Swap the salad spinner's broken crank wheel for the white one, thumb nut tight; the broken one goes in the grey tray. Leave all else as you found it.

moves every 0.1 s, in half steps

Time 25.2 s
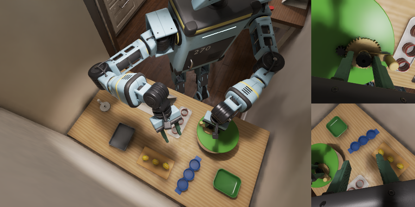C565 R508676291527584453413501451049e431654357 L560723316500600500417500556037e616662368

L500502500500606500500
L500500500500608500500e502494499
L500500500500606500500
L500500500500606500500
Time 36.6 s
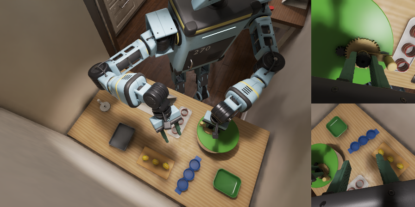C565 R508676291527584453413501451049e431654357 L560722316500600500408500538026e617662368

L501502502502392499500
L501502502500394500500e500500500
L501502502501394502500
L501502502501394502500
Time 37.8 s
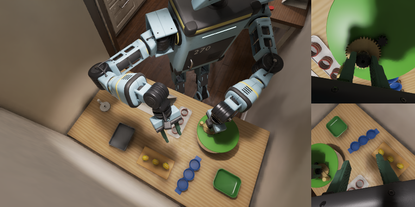C565 R508676291527584453413501451049e431654357 L560722316500600500529500404026e616664369

hold
hold
hold
L499502498500500500511
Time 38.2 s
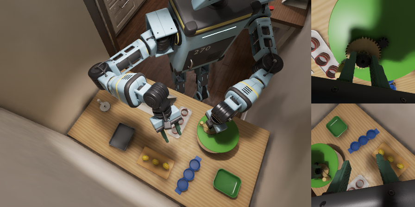C565 R508676291527584453413501451049e431654357 L560722316500600500539500408026e616665369

hold
hold
hold
L501500502500524500500
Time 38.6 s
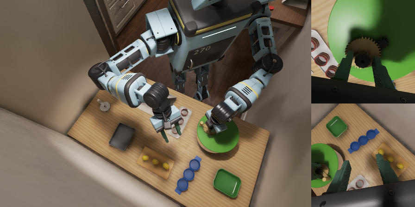C565 R508676291527584453413501451049e431654357 L560722316500600500537500407037e616665369

L500500500500566500500e502492499
L500500500500596500500
L500498500500606500500
L500500500500606500500
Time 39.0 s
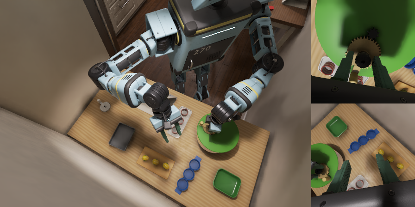C565 R508676291527584453413501451049e431654357 L560722316500600500469500405037e616664369

L500500500500606500500e500492500
L498500501500606500500
L500498500500606500500
L500500500500606500500
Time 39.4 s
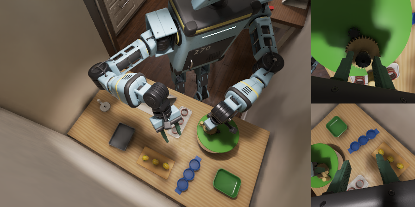C565 R508676291527584453413501451049e431654357 L560722316500600500411500455037e616663369

L500500500500606500500e502494499
L500500500500606500500
L500500500500608500500
L500500500500608500500
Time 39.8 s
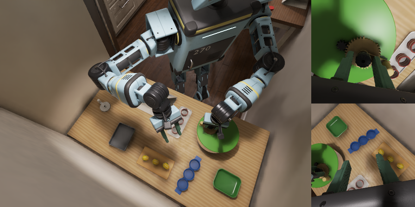C565 R508676291527584453413501451049e431654357 L560722316500600500403500522037e616662368

L500500500500606500500e500494500
L500500500500606500500
L500500500500606500500
L500502500500606500500
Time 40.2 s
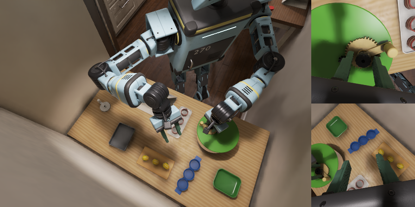C565 R508676291527584453413501451049e431654357 L560722316500600500456500590037e616662368

L500500500500606500500e500492500
L500500500500608500500
L500498500500608500500
L500500500500606500500
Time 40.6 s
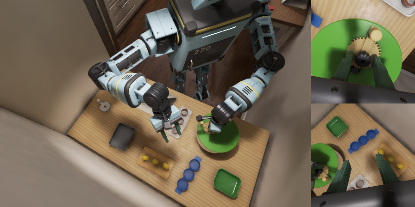C565 R508676291527584453413501451049e431654357 L560722316500600501523499597037e616661368

L500500500498606501500e502494499
L500500500498606501500
L500498500500606500500
L500500500500606500500
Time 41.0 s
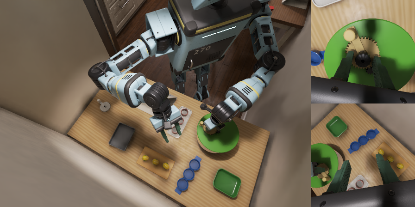C565 R508676291527584453413501451049e431654357 L560722316500600500590500543037e616661368

L500500500500608500500e502496499
L500500500500606500500
L500500500500606500500
L500500500500584500500
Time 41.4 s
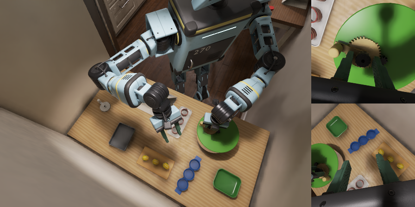C565 R508676291527584453413501451049e431654357 L560722316500600500595500468037e616660368

L500500500500542500500
hold
hold
L500500500500500500463
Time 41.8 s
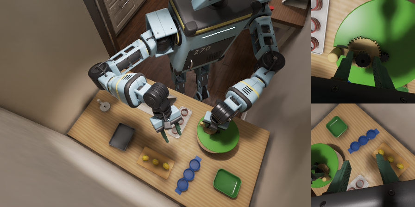C565 R508676291527584453413501451049e431654357 L560722316500600500591500458037e616661368

hold
hold
hold
hold
hold
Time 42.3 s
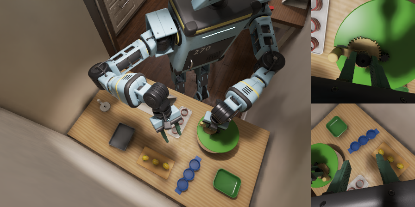C565 R508676291527584453413501451049e431654357 L560722316500600500591500458026e616661368

L500500500500456500500e502494499
L500500500500412500500
L500500500500394500500
L500500500500394500500
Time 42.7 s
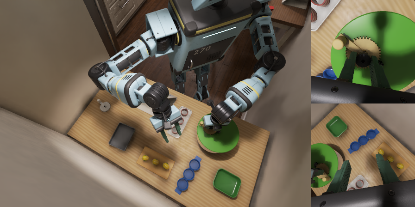C565 R508676291527584453413501451049e431654357 L560722316500600500600500508026e616661368

L500500500500392500500e501498502
L500500500500392500500
L500500500500394500500
L500500500500394500500e500500500
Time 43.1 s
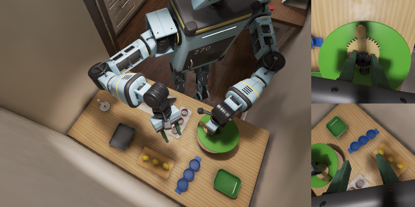C565 R508676291527584453413501451049e431654357 L560722316500600500564500577026e616661368

L500500500500394500500
L500502500500394500500
L500502500500392500500e500502500
L500502500502392499500
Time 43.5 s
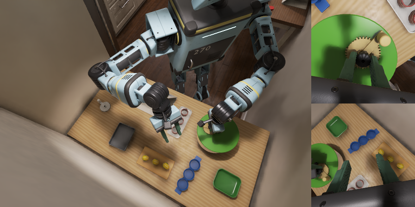C565 R508676291527584453413501451049e431654357 L560722316500600500481500598026e616661368

L500502500502394499500
L500502500500394500500e502502499
L500502500500394500500
L500502500500392500500
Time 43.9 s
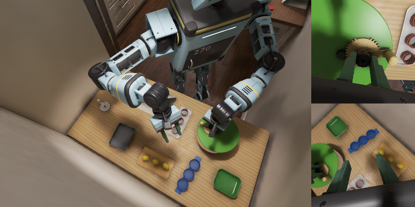C565 R508676291527584453413501451049e431654357 L560722316500600500417500555026e616661368

L500502500501392502500e500502500
L500502500501394502500
L500502500500394500500
L500502500500394500500
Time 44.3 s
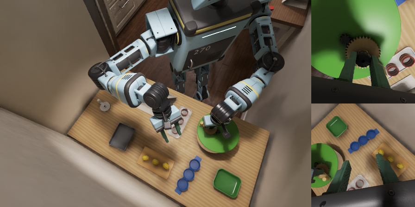C565 R508676291527584453413501451049e431654357 L560722316500600500402500480026e616662369

L500502500501392502500e502502499
L500502500501392502500
L500502500500394500500
L500502500500394500500e502504499
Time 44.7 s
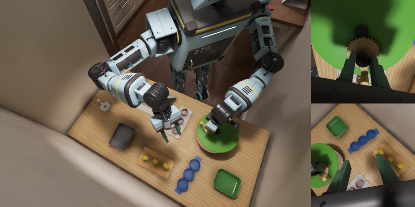C565 R508676291527584453413501451049e431654357 L560722316500600500446500416026e616663369

L500502500501394502500
L500502500501394502500
L500502500500394500500e501502502
L500500500500400500500
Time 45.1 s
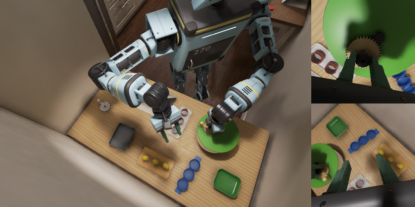C565 R508676291527584453413501451049e431654357 L560722316500600500511500401026e616664369

L500494500500436500500
L500488500500476500500
L500488500
hold
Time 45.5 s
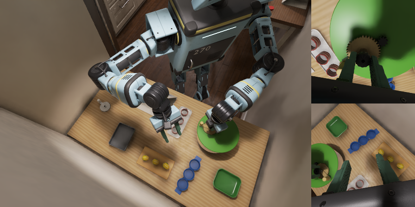C565 R508676291527584453413501451049e431654357 L560720316500600500539500408026e616663369

hold
hold
L500474500
L504448499
L524446491493506498500
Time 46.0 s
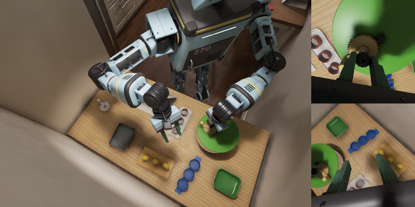C565 R508676291527584453413501451049e431654357 L560714316500600500539500408026e617660368

R506504505501498502496 L547462484487514498500
R531522520503494503500 L568482477480518496500e573482507
R558540539506490507500 L582498473475522495500e583488513
R574552553509488508500 L588506472473524493500
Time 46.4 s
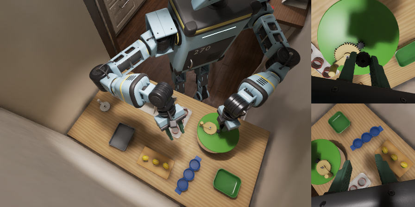C565 R514680296527585456415500447045e434655354 L574710311502599485527485405026e631657370

R580556558511486507500 L586506472473524493500
R580558559511486507500 L584506473474524495500
R580558559509484508500 L583504471474524495500
R580556559509484508500 L585504470473522493500e575502534
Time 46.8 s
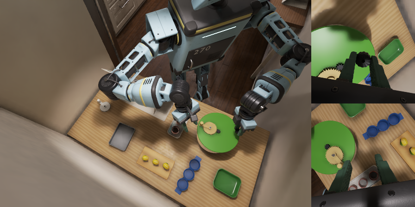C565 R531692308527590465421499438045e444661345 L592711305502594466508465407026e649658375

R580556558511486507500 L584504473473522493500e572502537
R572552553511486507500 L578504475475522495500e565504537
R562544546508488506500 L568504477480520496500
R535526527 L542502485486512496500
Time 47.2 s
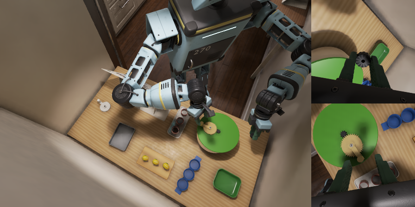C565 R547703320525593474428500431045e458667336 L609712299499586449492449414026e663659383

R513508509
hold
hold
R499532498500498500494 L502500499
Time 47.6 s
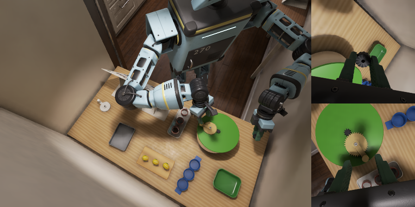C565 R549704321525593474428500430045e459668335 L610711299499585447490447416026e664659384

R501562496
R501568496e493524511
R499558498e494518508
R500552500
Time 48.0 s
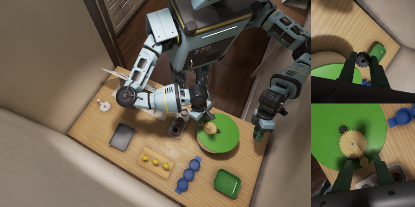C565 R549717320525593474429500430039e458672337 L611711298499585447490447416026e664658384

R500548500
R499526498
R500508500
hold
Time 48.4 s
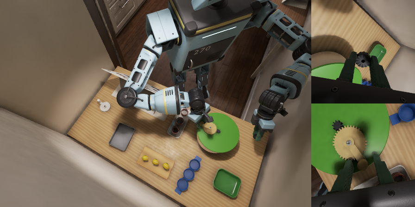C565 R549723320525593474429500430039e458675338 L611711299499585447490447416026e664659384

hold
R500500500502500499460
hold
R499500498500500500500
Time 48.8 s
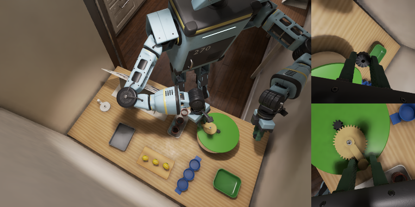C565 R549723321525593475429501430019e458675338 L611711299499585447490447416026e664659384

hold
R500498500
R500486500
R500472500
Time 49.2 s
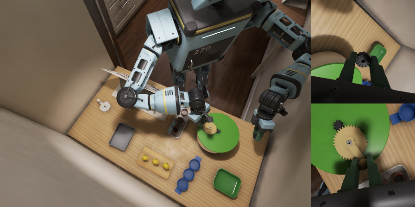C565 R549722321525593475429500430016e458675338 L611712299499585447490447416026e664659384

R500462500
R500458500
R500472500
hold
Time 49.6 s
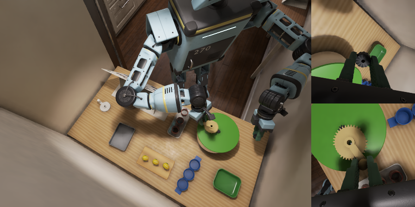C565 R549715320525593475429500430016e458672337 L611711299499585447490447416026e664659384

hold
hold
R489476491500504500500
R473458479500512500500
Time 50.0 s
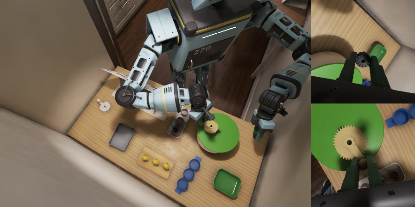C565 R548713320525593474428500430016e458671337 L611712299499585447490447416026e664659384

R447470455500522500500
R427496436500532500500
R414508428500536500500
R412510428500538500500e451484531
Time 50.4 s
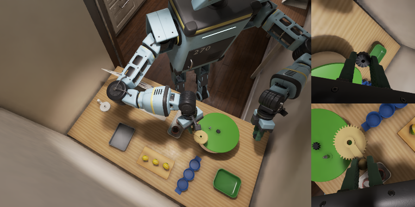C565 R531711306518593469413500450016e449668342 L610711299499585447490447416026e664659384

R410510435500538500500
R408508444498538501500
R405510453498538501500
R402510458500538500500
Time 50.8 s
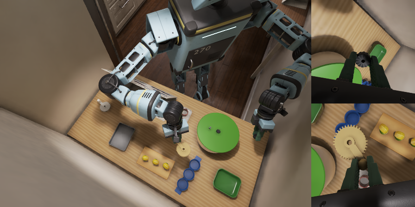C565 R511713294508593465403500476016e440665349 L611711299499585447490447416026e664659384

R402510467500538500500
R402510473500538500500
R400510480500538500500
R399510484500538500500
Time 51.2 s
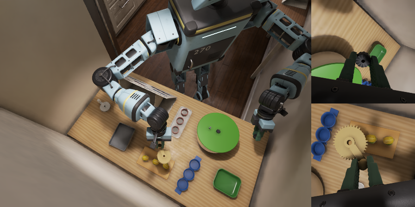C565 R492715289499594465400500501016e432662357 L611711299499585447490447416026e664659384

R399510491501538502500
R396510496501538502500
R397510504500538500500
R395510511500538500500
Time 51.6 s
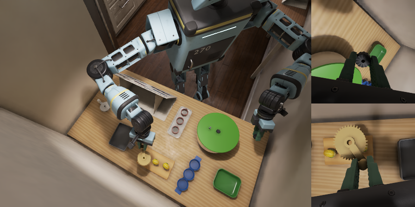C565 R467717289488594467405499533016e426658365 L611711299499585447490447416026e664659384

R393510519500538500500
R393510526500538500500
R393510534501538502500
R396510537501536502500
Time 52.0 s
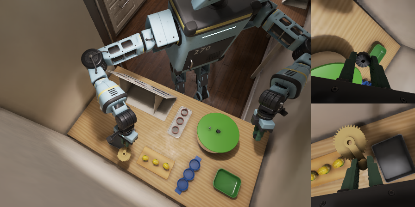C565 R444719295478593472418498558016e420652375 L611711299499585447490447416026e664659384

R408508534500532500500
R426506526500526500500e488488531
R459504516e494496516
R487500504500504500500
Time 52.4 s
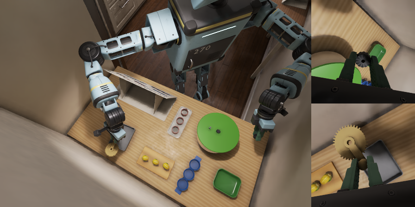C565 R431720300474593475428498569016e418648382 L610711298499585447490447416026e664658384

hold
R502500499
R501502504
R503522524
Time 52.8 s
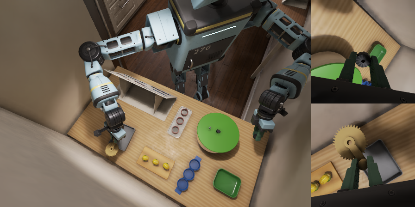C565 R431721300474593475428498569016e418648382 L611711299499585447490447416026e663658384

R506546546
R508562560
R507570567
R509574571499502498500
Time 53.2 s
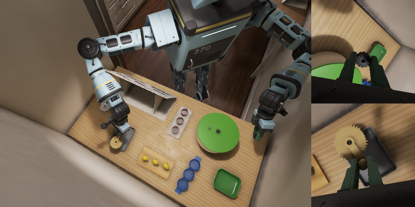C565 R433735314474593475428498569016e416646387 L611711299499585447490447416026e663658384

R509572564
R504568543
R504562520
R502552506
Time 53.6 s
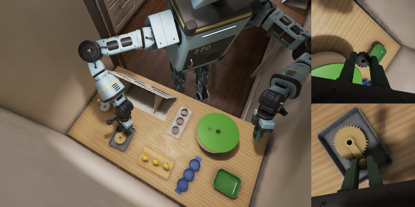C565 R434749322475594475428499570016e417647386 L611711299499585447490447416026e663658384

R500542500
R499524498
hold
R501506502
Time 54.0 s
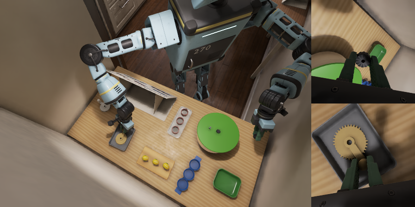C565 R434752322474593475429499570016e417649383 L611711299499585447490447416026e663658384

hold
R501506502502500499518
hold
hold
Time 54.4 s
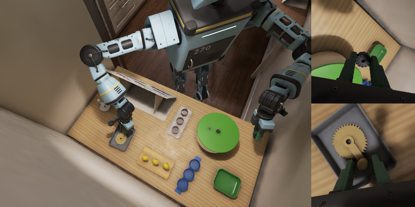C565 R434753322474593475429499570034e417650383 L611712299499585447490447416026e663658384

hold
R500492500
R499466502502498499500
R495440506502496499512
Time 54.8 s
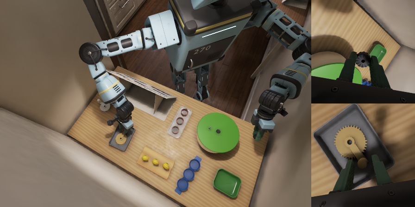C565 R434749322475594476428499569037e417648384 L611711298499585447490447416026e663658384

R480438516510486497500
R464454532517476495500
R453474539521472494500e496466543
R451488540521470494500e498474536
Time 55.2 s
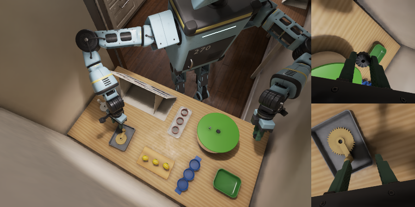C565 R426740329482597484417494556046e416639394 L610712299499585447490447416026e664658384

R451494540522468496500
R452492542522468496500
R452494542522470496500
R452494542522470496500
